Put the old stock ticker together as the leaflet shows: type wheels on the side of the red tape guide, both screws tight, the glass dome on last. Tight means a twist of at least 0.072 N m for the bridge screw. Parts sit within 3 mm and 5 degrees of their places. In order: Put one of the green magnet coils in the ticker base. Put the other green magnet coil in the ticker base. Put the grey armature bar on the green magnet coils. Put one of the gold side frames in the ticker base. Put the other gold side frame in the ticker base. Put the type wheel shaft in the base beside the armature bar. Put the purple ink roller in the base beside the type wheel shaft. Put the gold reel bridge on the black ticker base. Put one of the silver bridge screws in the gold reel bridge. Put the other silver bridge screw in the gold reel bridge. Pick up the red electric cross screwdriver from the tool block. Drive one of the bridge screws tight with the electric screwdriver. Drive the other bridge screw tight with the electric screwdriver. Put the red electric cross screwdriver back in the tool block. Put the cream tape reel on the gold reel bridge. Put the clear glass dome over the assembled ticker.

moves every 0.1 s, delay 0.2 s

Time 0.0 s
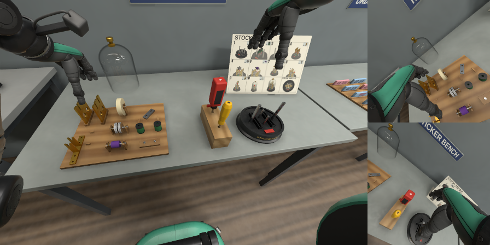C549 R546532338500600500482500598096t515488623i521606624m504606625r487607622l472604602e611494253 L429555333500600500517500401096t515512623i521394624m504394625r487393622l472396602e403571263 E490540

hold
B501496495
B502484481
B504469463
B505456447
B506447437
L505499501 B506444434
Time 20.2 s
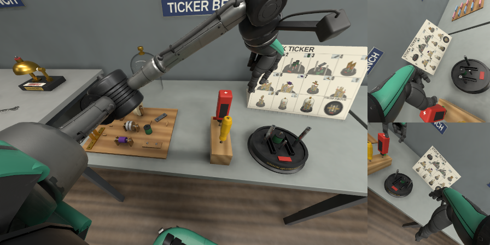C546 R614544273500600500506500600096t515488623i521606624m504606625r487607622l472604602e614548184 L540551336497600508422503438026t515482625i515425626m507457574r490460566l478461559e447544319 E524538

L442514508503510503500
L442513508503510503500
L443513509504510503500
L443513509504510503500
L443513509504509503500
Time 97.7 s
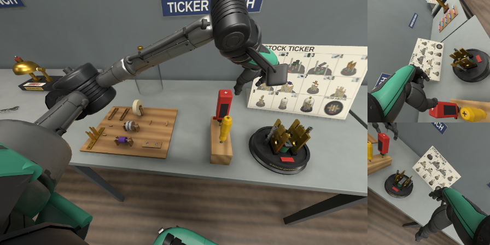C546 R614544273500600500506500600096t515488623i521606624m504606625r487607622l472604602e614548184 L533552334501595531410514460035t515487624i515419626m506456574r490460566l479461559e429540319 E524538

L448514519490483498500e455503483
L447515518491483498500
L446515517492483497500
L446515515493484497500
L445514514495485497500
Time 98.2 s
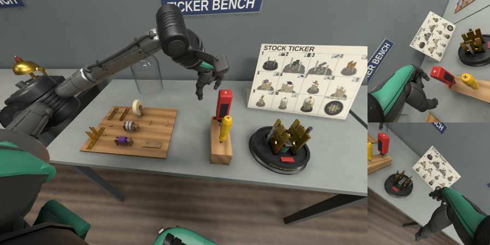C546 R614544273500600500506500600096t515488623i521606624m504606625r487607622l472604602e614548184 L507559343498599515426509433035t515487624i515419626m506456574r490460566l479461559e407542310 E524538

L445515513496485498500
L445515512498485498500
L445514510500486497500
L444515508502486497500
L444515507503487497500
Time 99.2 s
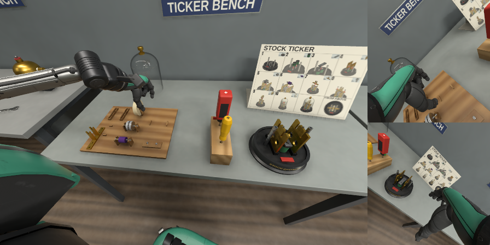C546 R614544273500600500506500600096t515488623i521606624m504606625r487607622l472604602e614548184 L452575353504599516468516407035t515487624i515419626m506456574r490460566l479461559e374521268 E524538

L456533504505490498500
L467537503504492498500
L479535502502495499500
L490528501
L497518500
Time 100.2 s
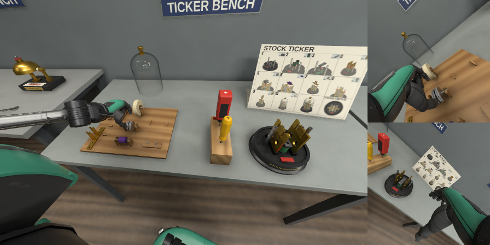C546 R614544273500600500506500600096t515488623i521606624m504606625r487607622l472604602e614548184 L429597356504597525486525404035t515487624i515419626m506456574r490460566l479461559e373520261 E524538

hold
L499506500
L498513501501500500500
L498520501
L499521501
L499518500
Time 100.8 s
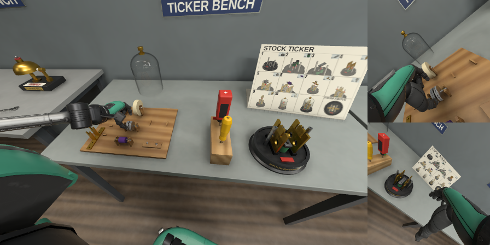C546 R614544273500600500506500600096t515488623i521606624m504606625r487607622l472604602e614548184 L429600356504597526487526404035t515487624i515419626m506456574r490460566l479461559e373522263 E524538

L500513500
L500507500
hold
hold
Lt500496500i500503500
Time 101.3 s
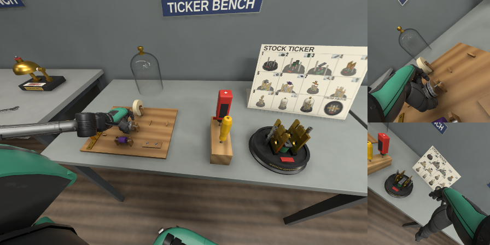C546 R614544273500600500506500600096t515488623i521606624m504606625r487607622l472604602e614548184 L428607356504596526487526404036t515488624i515419626m506456574r490460566l479461559e373524266 E524538

Lt500493500i500505500
hold
Lt500501500i500506500
Li500506500
Lt500501500i500506500
L500500500i500506500
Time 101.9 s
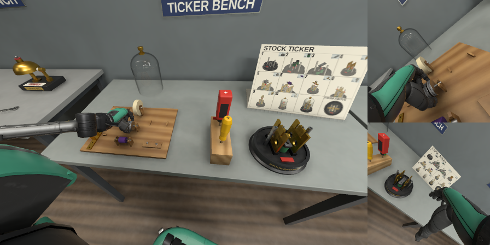C546 R614544273500600500506500600096t515488623i521606624m504606625r487607622l472604602e614548184 L428607356504596526487526404029t515485624i515425626m506456574r490460566l479461559e373524266 E524538

Li500506500
Lt501491499i501509498m500500499r500500499
Lt501482497i502516495m500500497r500500497l501500498
Lt502475495i503522492
Lm500500497r500500497l501500497
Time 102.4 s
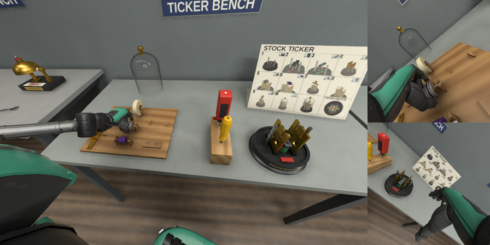C546 R614544273500600500506500600096t515488623i521606624m504606625r487607622l472604602e614548184 L428607356504596526487526404026t515484624i515431626m506456573r490460565l479461559e373525266 E524538

Lt502475495i503523493m500500497r500500497
Li503522493m500500497r500500497l501500497
Lm500500497r500500497
Lm500500497r500500497l500500498
hold
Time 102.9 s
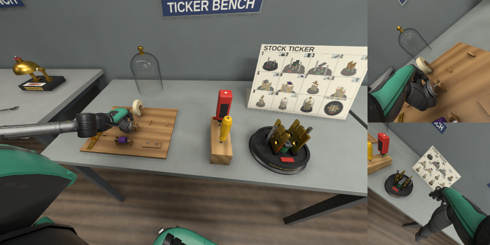C546 R614544273500600500506500600096t515488623i521606624m504606625r487607622l472604602e614548184 L429608356504596526487526404024t515483624i515432625m507456568r490460561l479461555e373525266 E524538

Lm500500497r500499498l500499498
hold
hold
L500486500m500499498r500499499l500499499
L500471500
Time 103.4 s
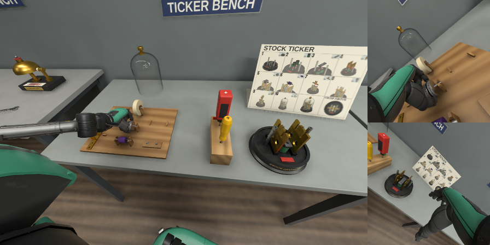C546 R614544273500600500506500600096t515488623i521606624m504606625r487607622l472604602e614548184 L429608356504596526487526404024t515483624i515432625m507456564r490460558l479460552e373525266 E524538

L501455499500499500500
L503446499r499499499l500499499
L505441499e500484482
L508440498e501487484
L512441497e501491488
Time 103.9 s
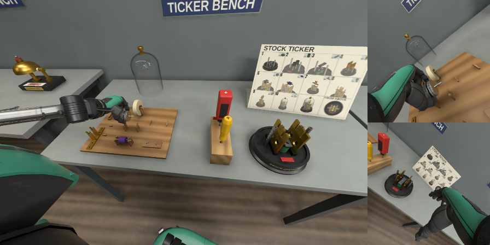C546 R614544273500600500506500600096t515488623i521606624m504606625r487607622l472604602e614548184 L429586356504597526488526404025t515483624i515432625m507455562r490458556l478458551e373517258 E524538

L517443496499500500500
L524446495498500500500
L532451494
L541460492498500500500
L549470490497500500500
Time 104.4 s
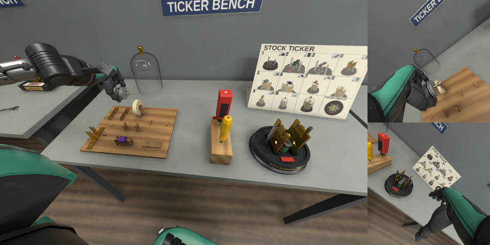C546 R614544273500600500506500600096t515488623i521606624m504606625r487607622l472604602e614548184 L439559354503597524488524404025t515483624i515432625m507455562r490458556l478458551e373515258 E524538

L554483488497500500500
L557494488497500500500
L558501488497500501500
L559503488497499501500e550545571
L559503487497499500500
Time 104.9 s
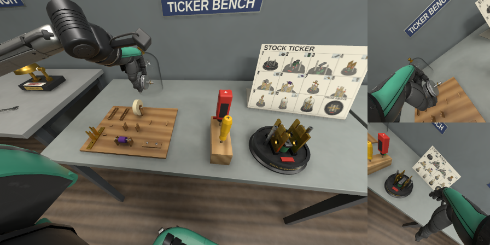C546 R614544273500600500506500600096t515488623i521606624m504606625r487607622l472604602e614548184 L466551348503598519487520403025t515483624i515432625m507455562r490458556l478458551e383532287 E524538

L559503487497499500500
L559504486497500500500
L559503486497500501500e562506536
L559503486497500501500e556489529
L559503487497500500500e552477523
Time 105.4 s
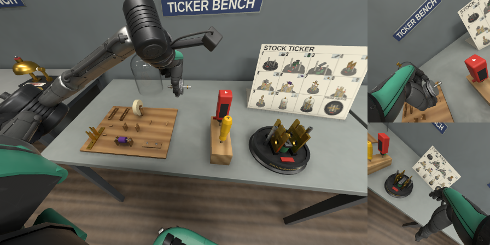C546 R614544273500600500506500600096t515488623i521606624m504606625r487607622l472604602e614548184 L495553341502599514489514402025t515483624i515432625m507455562r490458556l478458551e413544312 E524538

L559503487497500500500e550471517
L558502486497500500500t501476495r500499500e550468512
L558502486497500499500e549467507
L558503486497500499500e549467502
L558503487497500499500e552471497
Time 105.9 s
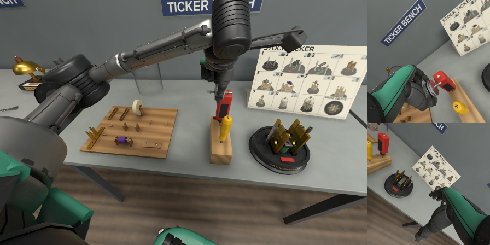C546 R614544273500600500506500600096t515488623i521606624m504606625r487607622l472604602e614548184 L524555334500600510489509401025t515483624i515432625m507455562r490458556l478458551e439530321 E524538

L558502487497500500500e554482493
L558503487497500500500e556492489
L559504487497500499500e555489484
L558508487497500499500e553491480
L556513488497500499500
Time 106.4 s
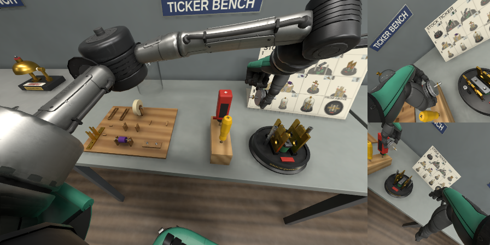C546 R614544273500600500506500600096t515488623i521606624m504606625r487607622l472604602e614548184 L553557327499600505490505401024t514483624i515432625m507455562r490457556l478458551e467521316 E524538

L552521488497500499500
L547530490497500499500
L535539493
L522543495
L510536498499500498500
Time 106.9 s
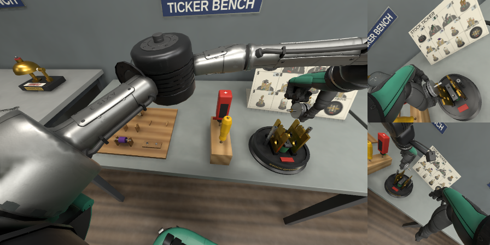C546 R614545273500600500506500600096t515488623i521606624m504606625r487607622l472604602e614548184 L577569322498600501490501400024t514483624i515432625m507455562r490457556l478458551e490525304 E524538

L503526499
L500514501
L499507500
L499502500
hold
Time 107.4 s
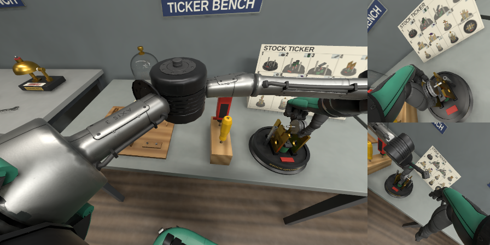C546 R614544273500600500506500600096t515488623i521606624m504606625r487607622l472604602e614548184 L580581321500600500490500400024t514483624i515432625m507455562r490457556l478458551e492532303 E524538

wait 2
L500500499500500501500
L499500498500499502500
L498501497500499502500
L497500497500499503500
L497501497500499503500
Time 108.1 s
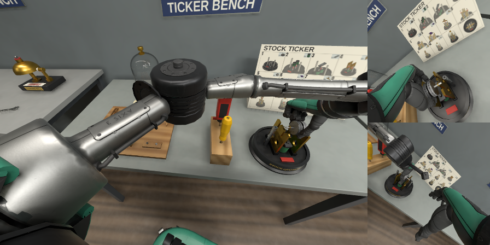C546 R614545273500600500506500600096t515488623i521606624m504606625r487607622l472604602e614548184 L580581321498600500491500400024t514483624i515432625m507455562r490457556l478458551e492532302 E524538

L498501497501499503500
L499502497
L499503498500500502500
L500503499
L502503500
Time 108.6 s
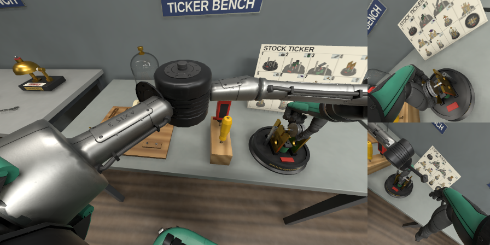C546 R614545273500600500506500600096t515488623i521606624m504606625r487607622l472604602e614548184 L579583319494600501492500400024t514483624i515432625m507455562r490457556l478458551e494532301 E524538

L503502500
L501503499500500499500
L499504499500500498500
L498504500500500497500
L498503500500500496500
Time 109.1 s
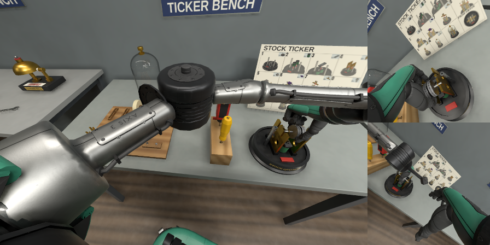C546 R614545273500600500506500600096t515488623i521606624m504606625r487607622l472604602e614548184 L579585319494600500492500400024t514483624i515432625m507455562r490457556l478458551e494534301 E524538

L498503500500500496500
L499503500499500496500
L499503500499500496500
L498503500500500496500
L499503500500500498500
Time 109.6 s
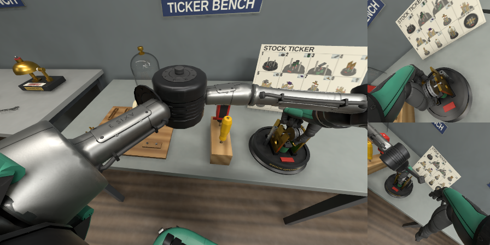C546 R614545273500600500506500600096t515488623i521606624m504606625r487607622l472604602e614548184 L579587319500600500492500400024t514483624i515432625m507455562r490457556l478458551e491535304 E524538

L499504500
L500504499
L500504499
L500504500
Lt503476494
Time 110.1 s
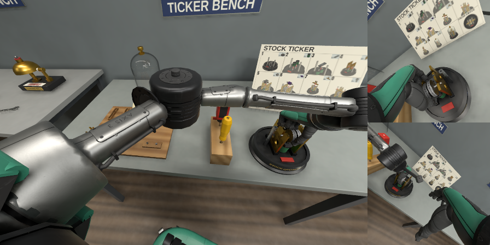C546 R614545273500600500506500600096t515488623i521606624m504606625r487607622l472604602e614548184 L579589319502600500492500400024t514483624i515432625m507455562r490457556l478458551e490537304 E524538

L500499500
hold
L500499500
hold
hold
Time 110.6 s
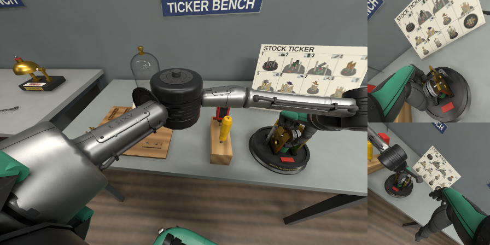C546 R614545273500600500506500600096t515488623i521606624m504606625r487607622l472604602e614548184 L579589319502600499492500400024t515483624i515432625m507455562r490457556l478458551e490537304 E524538

hold
hold
L499499499502500500500
L499499499504501499500
L499499498506501499500
L500499498506501499500
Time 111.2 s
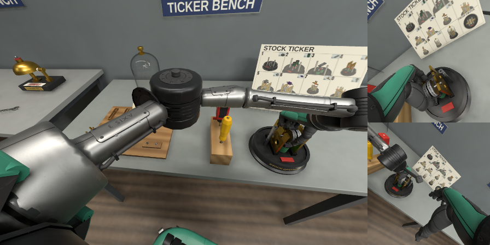C546 R614545273500600500506500600096t515488623i521606624m504606625r487607622l472604602e614548184 L579589319502600501492501400024t515482624i515432625m507455562r490457556l478458551e490537304 E524538

L500499498506501499500
L500500499505501499500e500504500
L499500499505501500500
L499499498505501500500e500508499
L499499498506500499500
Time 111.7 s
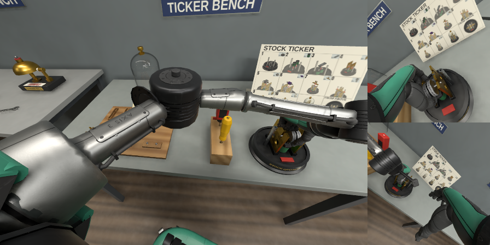C546 R614545273500600500506500600096t515488623i521606624m504606625r487607622l472604602e614548184 L579589319504599511490511401024t515482624i515432625m507455562r490457556l478458551e490537304 E524538

L500500498506500499500e501509498
L500501498507500499500
L500501498506500500500e501508498
L499502499504500500500
L500502499
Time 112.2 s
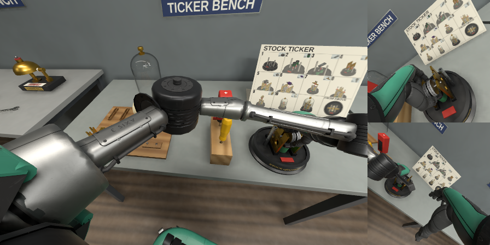C546 R614545273500600500506500600096t515488623i521606624m504606625r487607622l472604602e614548184 L579590319505598521490522403024t515482624i515431625m507455562r490457556l478458551e490541304 E524538

hold
hold
hold
L499501500t500487498i502513497
Lt500499500i500501500
Lt500501500i500499500
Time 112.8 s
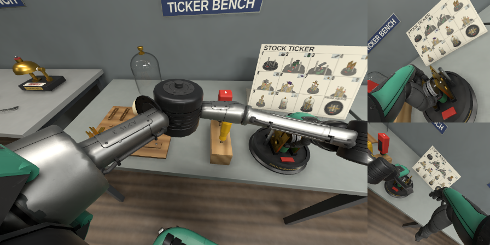C546 R614544273500600500506500600096t515488623i521606624m504606625r487607622l472604602e614548184 L579590319505597524490524403025t515482624i515431626m507455562r490457556l478458551e490542303 E524538

L500501500t500502500i500499500
Lt500502500i500499500
Lt500503500i500499500
Lt500505500i500491500m500501504r500502503l500501501
Lt500503500m500501506r500502507l501502505
Lt500500501i500495499m500500506r500501508l500501504
Lt500498500m500500506r500501506l500500504
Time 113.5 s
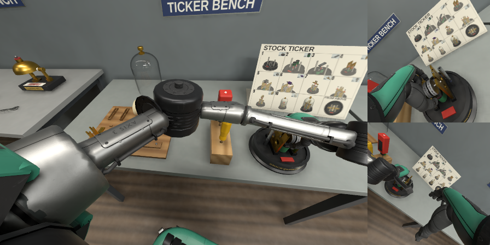C546 R614544273500600500506500600096t515488623i521606624m504606625r487607622l472604602e614548184 L579590319505597523490524403034t515488624i515421626m507456566r490459559l478460552e490542303 E524538

L500494500m500500505r500500506l500501504
L500481500m500501504r500500506l501501504
L499466500r500500502
L498453500r500500499
L496446501500501500500e496468505
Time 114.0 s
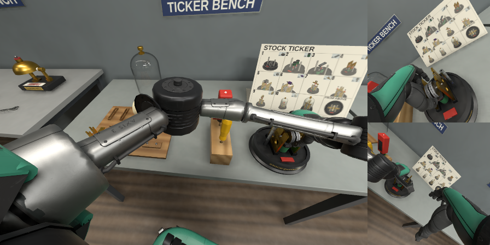C546 R614544273500600500506500600096t515488623i521606624m504606625r487607622l472604602e614548184 L579584319505597523490524403033t515486624i515421625m507457573r490460569l479461559e490539304 E524538

L493442501500503500500r500500498e492459507
L486443502500505501500m500500501e484451509
L476448503499507501500e471451513
L465456504499510502500t500505500i500495500e459459517
L453471505498514502500t500511500i500489500e445479523
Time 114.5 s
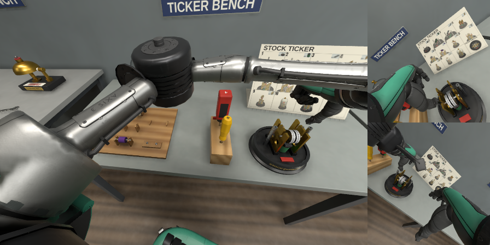C546 R614545273500600500506500600096t515488623i521606624m504606625r487607622l472604602e614548184 L573557320506597523484524404032t515486624i515420625m507457574r490460566l479461559e483519308 E524538

L446487507498516503500t500514500i500486500e435496525
L443502508498517503500e429505522
L443512507498517503500e427511516
L443516506498517503500e426515509
L444518506498517503500e426516501
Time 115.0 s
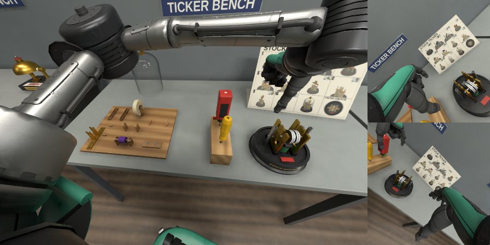C546 R614544273500600500506500600096t515488623i521606624m504606625r487607622l472604602e614548184 L548551323508598519458520411054t515501624i515406625m507457574r490460566l479461559e452516319 E524538

L444519507498517503500
L444518507498517503500
L444518507498516503500
L444518507498516503500
L444518507498517503500
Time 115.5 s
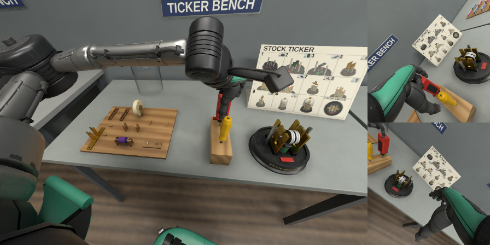C546 R614545273500600500506500600096t515488623i521606624m504606625r487607622l472604602e614548184 L520560326508599514434516427055t515501624i515405625m507457574r490460566l479461559e415525314 E524538

L444517506498517502500
L444517506498517502500
L444517507498516503500
L445517508498516503500
L445517508498517503500
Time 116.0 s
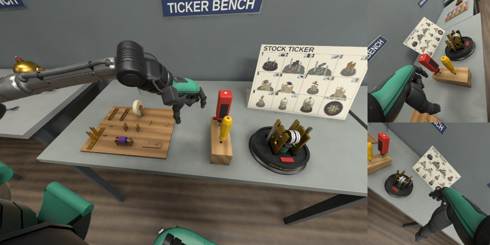C546 R614545273500600500506500600096t515488623i521606624m504606625r487607622l472604602e614548184 L492569329507599508415511449055t515501624i515405625m507457574r490460566l479461559e385530291 E524538

L444518507498517503500
L444518507498517503500e483503466
L444518507498517503500
L445518507498517503500
L444518506499517503500
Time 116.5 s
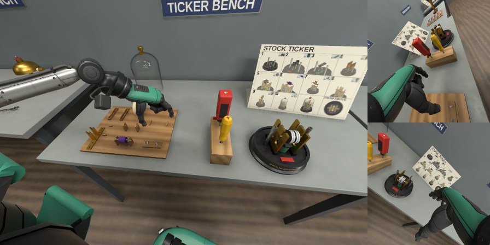C546 R614544273500600500506500600096t515488623i521606624m504606625r487607622l472604602e614548184 L464578332505600503403506475055t515501624i515405625m507457574r490460566l479461559e375531272 E524538

L444519506499517503500
L445521506498517503500
L449525505498516503500
L456529505498515503500
L466529504499511503500
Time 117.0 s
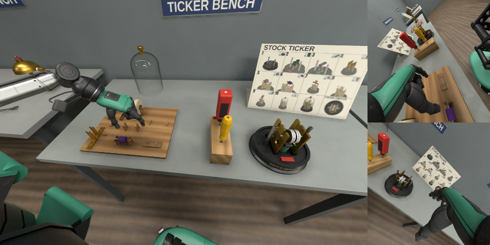C546 R614544273500600500506500600096t515488623i521606624m504606625r487607622l472604602e614548184 L437588335503600500400503503055t515501624i515405625m507457574r490460566l479461559e373531266 E524538

L481525502500506502500
L492518500500503501500
L498510500
L500504500
hold
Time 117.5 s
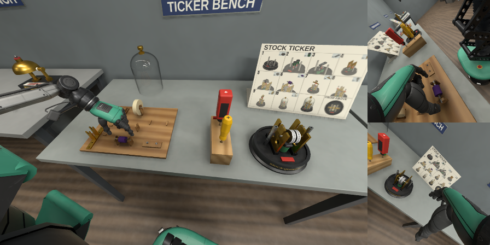C546 R614544273500600500506500600096t515488623i521606624m504606625r487607622l472604602e614548184 L427599336501600499401501514055t515501624i515405625m507457574r490460566l479461559e374531268 E524538

L500500500
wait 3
L501509499
L502517499500501501500
L501520499
L500516500500501500500
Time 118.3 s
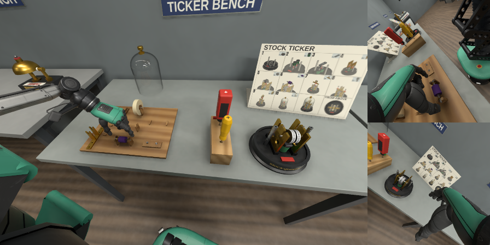C546 R614544273500600500506500600096t515488623i521606624m504606625r487607622l472604602e614548184 L427601336500600499401500514055t515501624i515405625m507457574r490460566l479461559e374531270 E524538

L500510500
hold
hold
Lt500496500i500505500
Lt500494500i500507500
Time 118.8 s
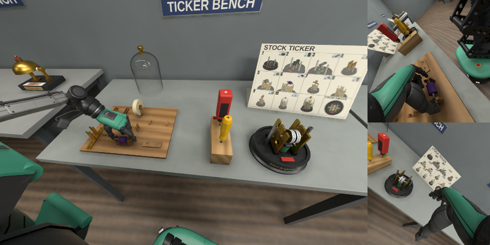C546 R614544273500600500506500600096t515488623i521606624m504606625r487607622l472604602e614548184 L428607336500600499401500515055t515501624i515405625m507457574r490460566l479461559e375531271 E524538

Lt500494500i500507500
Lt500499500i500507500
Li500507500
Lt500497500i500502500
Lt500491501i501505501m500500499r500500499
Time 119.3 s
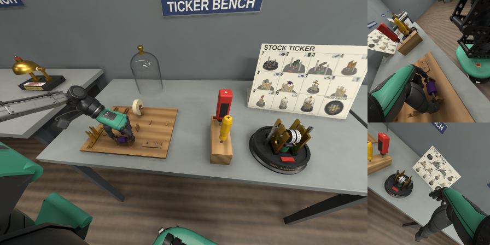C546 R614544273500600500506500600096t515488623i521606624m504606625r487607622l472604602e614548184 L428607336500600499401500515047t515498624i515414625m507457574r490460566l479461559e375531271 E524538

Lt500486500i501509500m500500497r500500497l500500498
Lt501485500i501512500
Lm500500497r500500497l501500497
Li501512499m500500497r500500497
Lm500500497r500500497l501499498
